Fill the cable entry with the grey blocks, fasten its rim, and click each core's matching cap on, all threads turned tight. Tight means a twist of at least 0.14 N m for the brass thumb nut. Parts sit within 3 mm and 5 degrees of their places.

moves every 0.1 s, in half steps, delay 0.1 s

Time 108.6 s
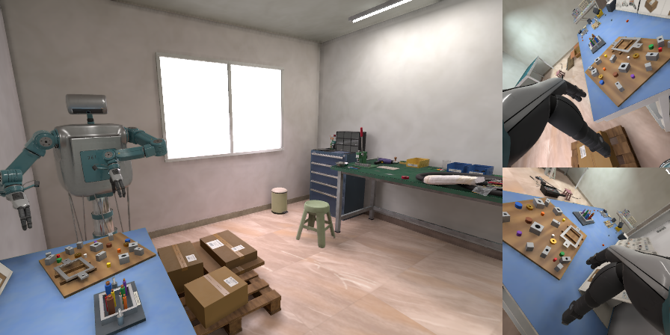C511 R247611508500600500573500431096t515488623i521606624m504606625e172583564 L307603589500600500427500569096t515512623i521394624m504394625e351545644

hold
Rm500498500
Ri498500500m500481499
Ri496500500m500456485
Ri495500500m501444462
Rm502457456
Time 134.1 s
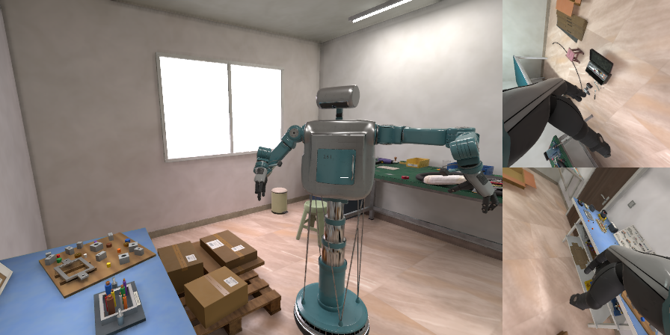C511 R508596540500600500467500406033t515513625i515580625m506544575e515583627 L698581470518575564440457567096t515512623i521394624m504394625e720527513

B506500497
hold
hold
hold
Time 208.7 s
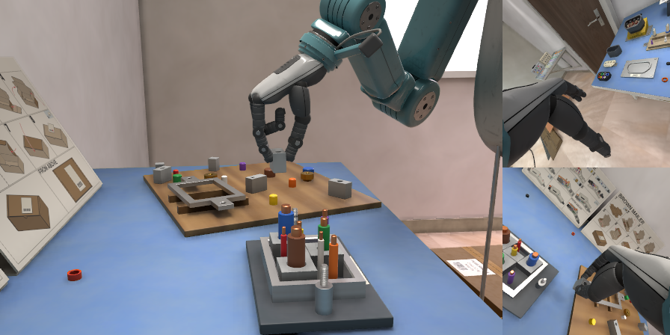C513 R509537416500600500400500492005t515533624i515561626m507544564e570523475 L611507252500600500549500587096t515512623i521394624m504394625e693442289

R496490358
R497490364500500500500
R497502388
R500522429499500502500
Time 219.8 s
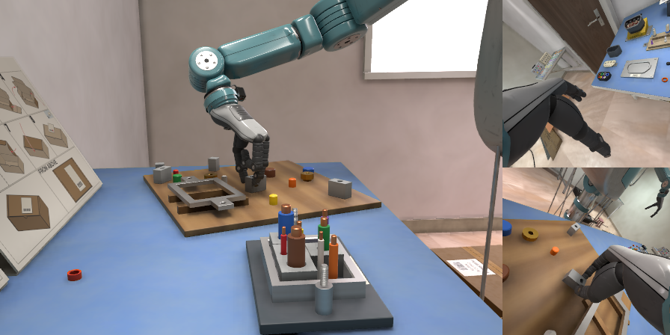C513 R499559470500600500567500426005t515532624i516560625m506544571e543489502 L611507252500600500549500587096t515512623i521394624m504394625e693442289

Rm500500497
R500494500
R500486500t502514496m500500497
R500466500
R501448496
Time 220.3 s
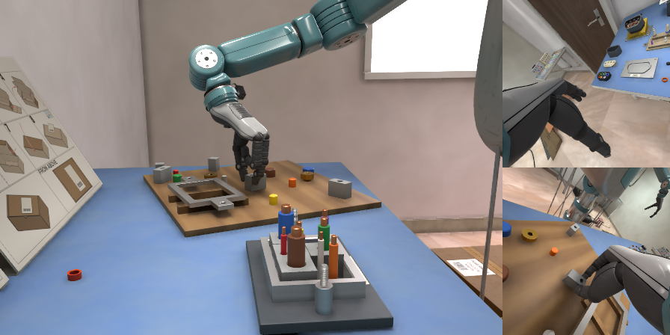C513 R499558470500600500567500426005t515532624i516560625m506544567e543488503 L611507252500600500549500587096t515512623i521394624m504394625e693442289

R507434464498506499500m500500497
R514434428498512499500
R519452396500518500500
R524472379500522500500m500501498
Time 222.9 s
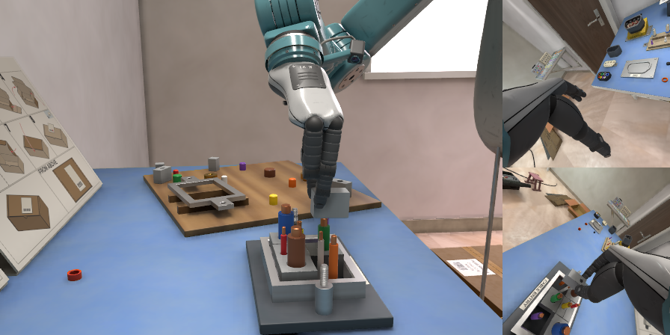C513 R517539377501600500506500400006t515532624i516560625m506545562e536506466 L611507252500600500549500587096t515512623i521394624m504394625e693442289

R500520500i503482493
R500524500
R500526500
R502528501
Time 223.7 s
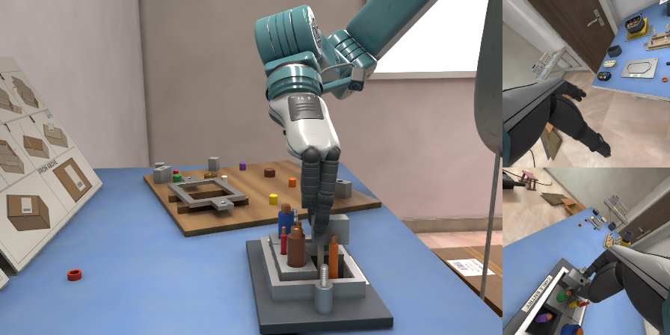C513 R517548377502600498503498400005t515532624i516560625m506545562e539509467 L611507252500600500549500587096t515512623i521394624m504394625e693442289

R503512503
hold
hold
hold
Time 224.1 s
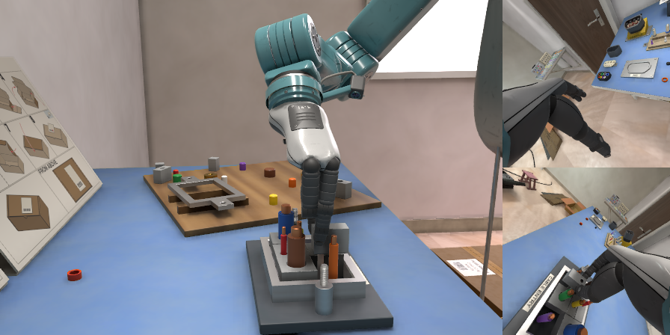C513 R517550377502600498503498400005t515532624i516560625m506545562e540510467 L611507252500600500549500587096t515512623i521394624m504394625e693442289

R502504501t501509497i501491497
R500502500t500499500i500499500
R500500500501500498500i500501500
R500498500t500499500i500502500
R500490500502500501500t500499500i500502500
R500480500502500504500t500497500i500502500
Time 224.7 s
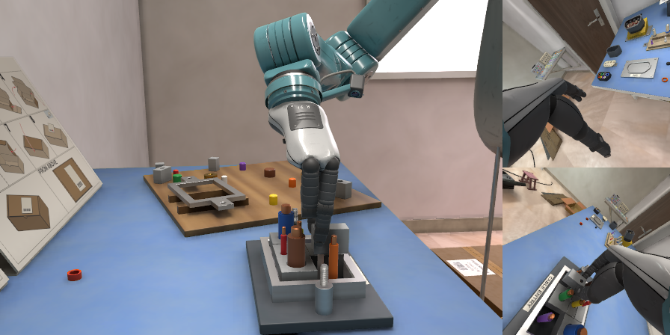C513 R517549377503600499503499400008t515530624i515562626m506545562e540509467 L611507252500600500549500587096t515512623i521394624m504394625e693442289

R500474500502502504500
R503476497502504504500t500499500i499503500m500500502
R506484490500512503500m500497504
R514494480500522500500i500502500m500500505
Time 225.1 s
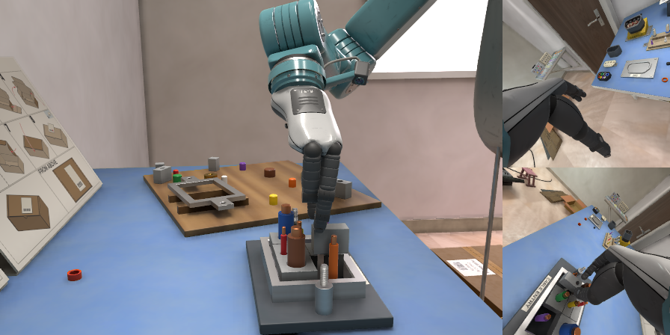C513 R517545377500600500501500400012t515528624i515564626m506545562e538508467 L611507252500600500549500587096t515512623i521394624m504394625e693442289

R517500477500528500500m500498506
R515502479500526500500m500500507
R512508486500516500500m500500505
R504518495m500501504
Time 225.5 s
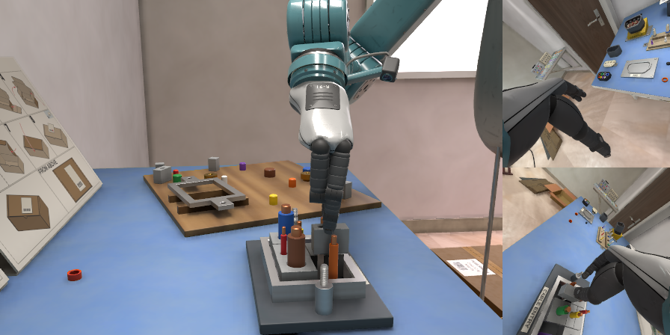C513 R520544372500600500484500401011t515528624i515566626m507542570e541511464 L611507252500600500549500587096t515512623i521394624m504394625e693442289

R500528500
R502534501m500500502
R500540503
R500538503t500497501
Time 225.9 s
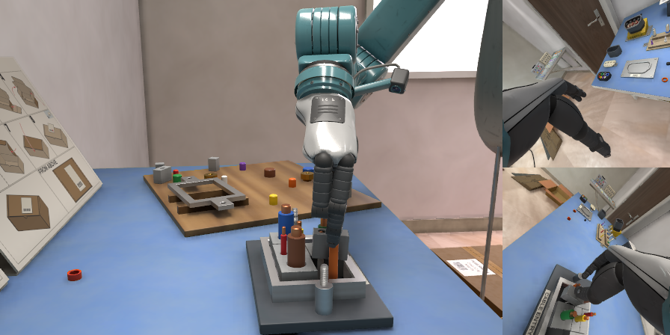C513 R521548371500600500481500402010t515530623i515566626m507543573e543513463 L611507252500600500549500587096t515512623i521394624m504394625e693442289

hold
R500538506t500497502
hold
hold
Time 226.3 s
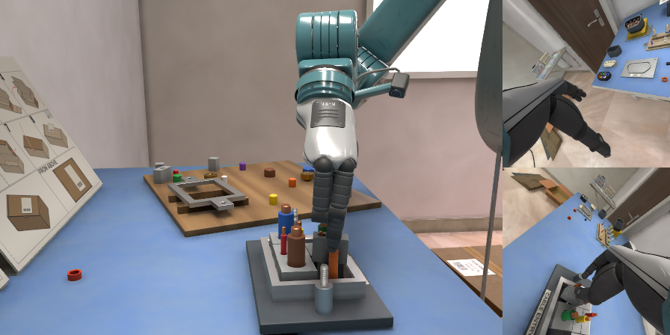C513 R521548371499600500481499402011t515529623i515566626m507543574e543513463 L611507252499600500549500587096t515512623i521394624m504394625e693442289

R500518506
R500498506t500496502
R500476503
R502458501
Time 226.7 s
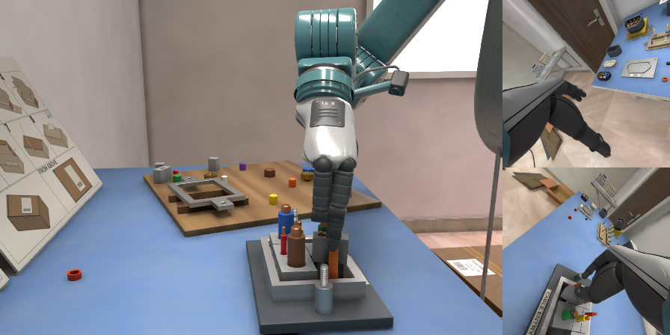C513 R521548371500600501481501402010t515529624i515566626m507543574e542513463 L611507252500600500549500587096t515512623i521394624m504394625e693442289

R502468501t500500499
R500488500t500502499
hold
hold
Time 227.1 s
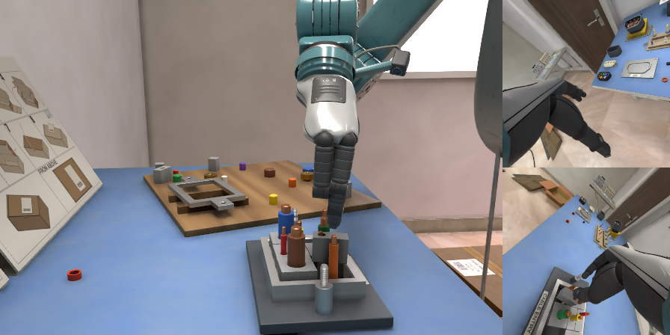C513 R521542372500600500481500402013t515527625i515566626m507543574e541512463 L611507252500600500549500587096t515512623i521394624m504394625e693442289

hold
hold
hold
R508500509t500496500i500504500
R517500517
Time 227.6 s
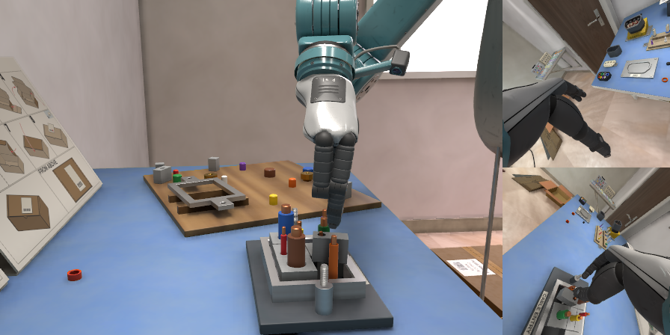C513 R521542372500600500481500402012t515527625i515566626m507543574e541511463 L611507252500600500549500587096t515512623i521394624m504394625e693442289

R520500522
R519502521
R512510513
R505520504
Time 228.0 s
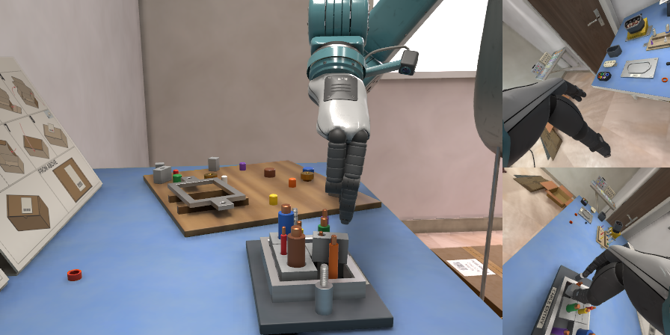C513 R525542376500600500481500402018t515524625i515570626m507543574e543512468 L611507252500600500549500587096t515512623i521394624m504394625e693442289

R502530501
R500534500
R500530500
R500522500
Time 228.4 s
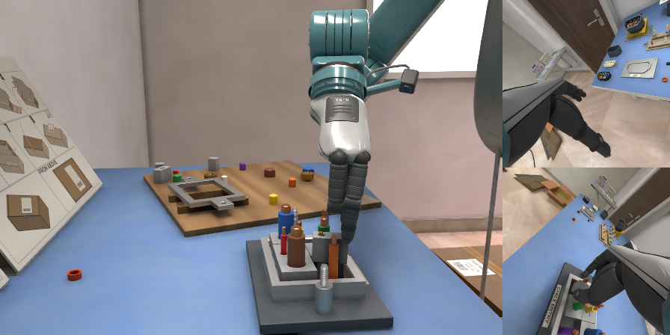C513 R525549376500600500481500402018t515524625i515570626m507543574e545513469 L611507252500600500549500587096t515512623i521394624m504394625e693442289

R500512503
R500504506
R502500507
R503500505
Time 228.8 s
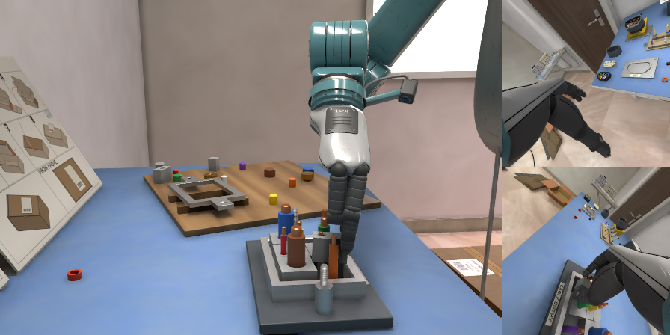C513 R525551377500600500481500402018t515524625i515570626m507543574e546514470 L611507252500600500549500587096t515512623i521394624m504394625e693442289

R503500505
hold
R503500503
hold
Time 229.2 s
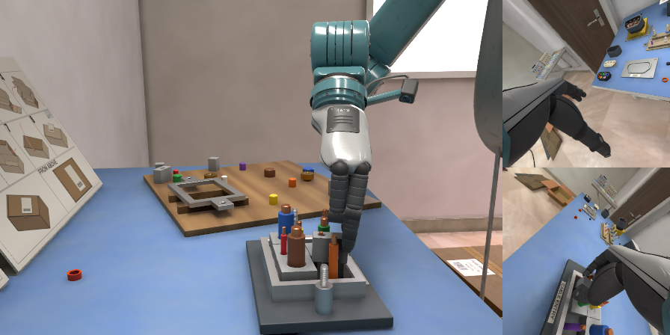C513 R526551378500600500481500402018t515524625i515571626m507543574e546514471 L611507252500600500549500587096t515512623i521394624m504394625e693442289

R500498500i500499499
R498494499
hold
R501498498
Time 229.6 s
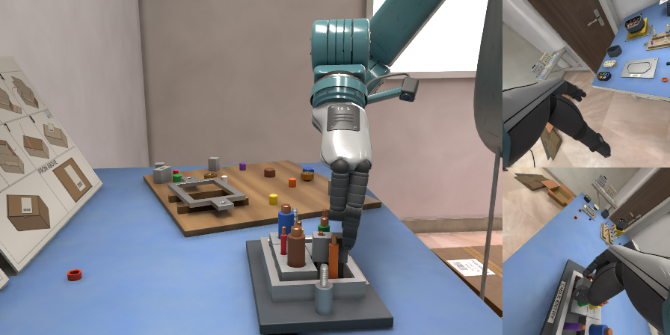C513 R526550378500600500481500402018t515524625i515570625m507543574e546514471 L611507252500600500549500587096t515512623i521394624m504394625e693442289

hold
hold
R500470500
R500444500
R500454500
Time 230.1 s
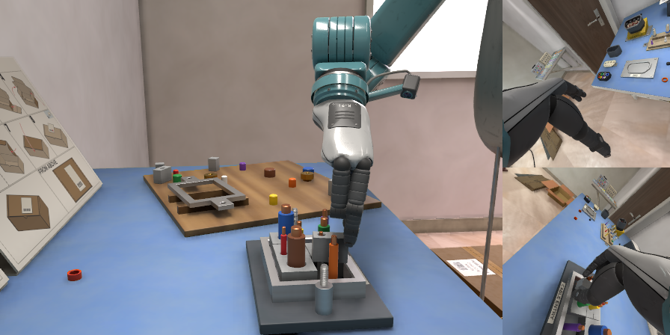C513 R526548378500600500481500402018t515523625i515570625m507543574e545513470 L611507252500600500549500587096t515512623i521394624m504394625e693442289

hold
hold
hold
hold
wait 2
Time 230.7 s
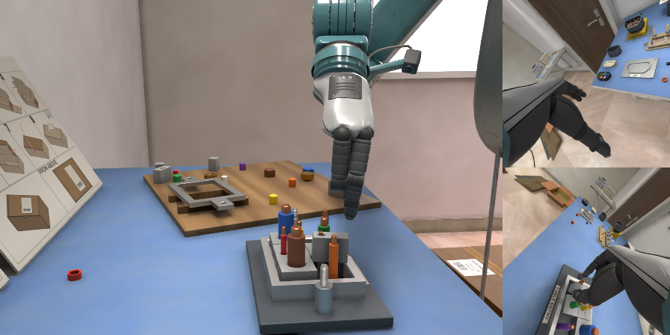C513 R526542378500600500481500402018t515523625i515570625m507543574e543512470 L611507252500600500549500587096t515512623i521394624m504394625e693442289

R497500495
R494502492
R495510493
R500518497
R503528500
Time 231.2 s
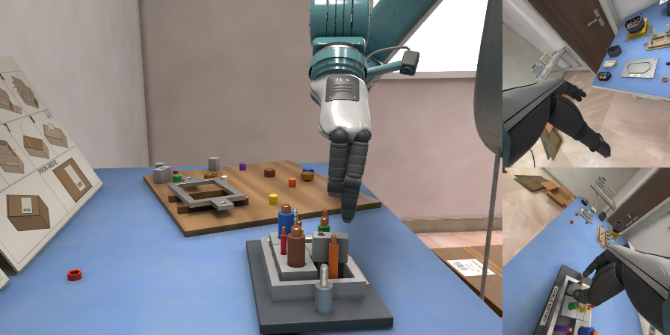C513 R525543377500600500481500402018t515523625i515570625m507543574e543512469 L611507252500600500549500587096t515512623i521394624m504394625e693442289

R502534501
R500530500e517510501
R499524502
R500512503
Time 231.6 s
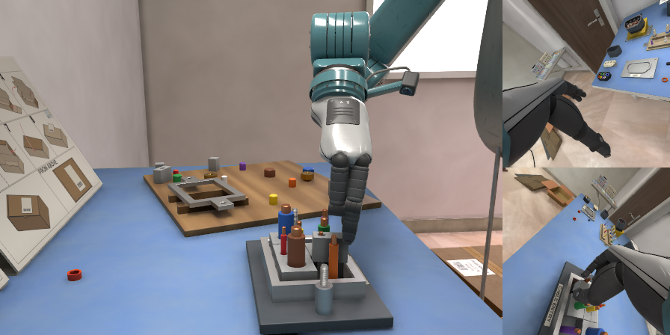C513 R526549377500600500481500402018t515523625i515570625m507543574e546514469 L611507252500600500549500587096t515512623i521394624m504394625e693442289

R500504506
R500500506
R502500504
R503500503498500499500
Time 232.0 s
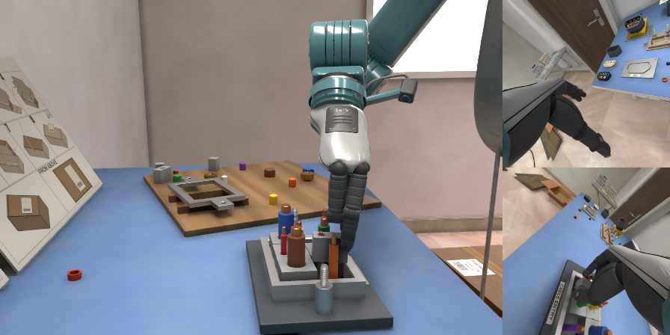C513 R526551378500600500481500402018t515523625i515570625m507543574e547514470 L611507252500600500549500587096t515512623i521394624m504394625e693442289

R503500503
hold
hold
R500498500i500500501
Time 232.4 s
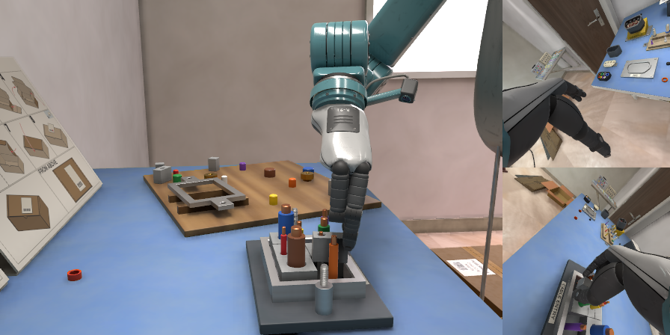C513 R526551378500600499481499402018t515523625i515570625m507543574e547514471 L611507252500600500549500587096t515512623i521394624m504394625e693442289

R500494500
hold
hold
hold
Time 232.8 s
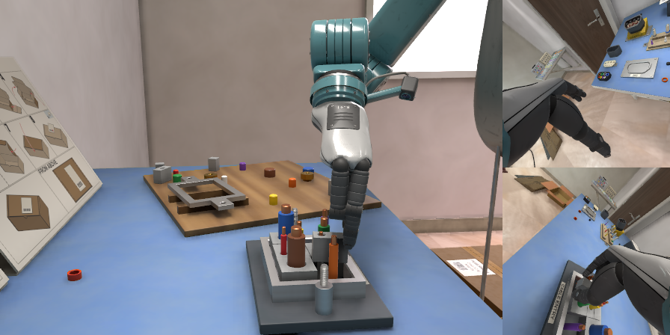C513 R526550378500600499481499402018t515523625i515571626m507543574e547514471 L611507252500600500549500587096t515512623i521394624m504394625e693442289

R498470499
R498442499
R500454500
hold
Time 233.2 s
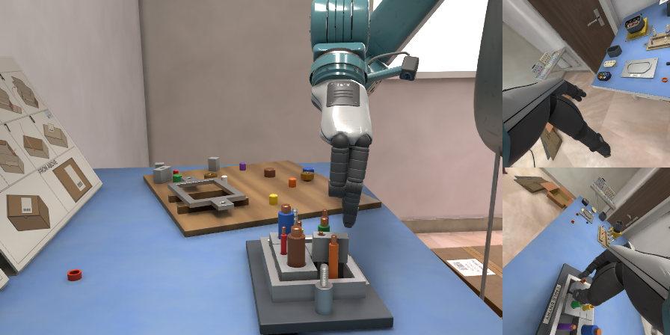C513 R526543378500600499481499402018t515523625i515571626m507543574e545513470 L611507252500600500549500587096t515512623i521394624m504394625e693442289

hold
hold
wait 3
R490500487502500501500t500502499i500497499
R478500474t501509498i501490498m500500499
